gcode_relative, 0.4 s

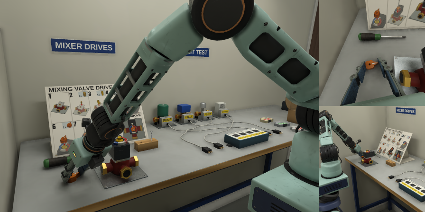R 522 458 28, 62 20 -76, 31 -95 0, 44. Base. Camera -137 567 401, 82 -53 -23, -54 -84 3

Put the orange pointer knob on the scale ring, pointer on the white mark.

G91 G1 X-0.7 Y-7.6 Z34.9 A0.0 B-0.1 C3.3 S35.1
